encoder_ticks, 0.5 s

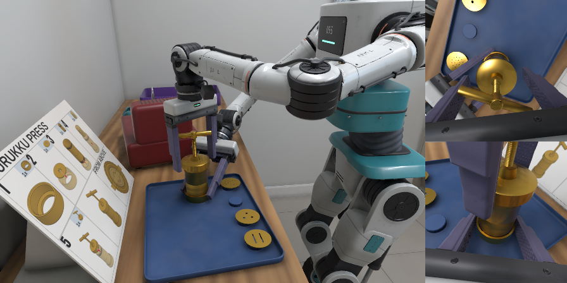R joints 52 6 -81 72 -127 24 0, 533 203 23, 37 77 -52, 90 -43 0, 69. L joints 76 34 -72 81 78 -98 -5, 534 202 117, -1 -1 -100, 77 64 -1, 101. Torso joints 374. Base. Camera 477 911 461, 1 -92 -38, -100 0 -3
2643,2121,1129,2862,602,2317,2053,69,2910,2435,1230,2975,2931,931,1987,101,374,0,0,2048

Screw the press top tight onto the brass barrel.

2642,2124,1131,2868,599,2316,2055,59,2885,2430,1269,2980,2905,911,2699,101,375,0,0,2048
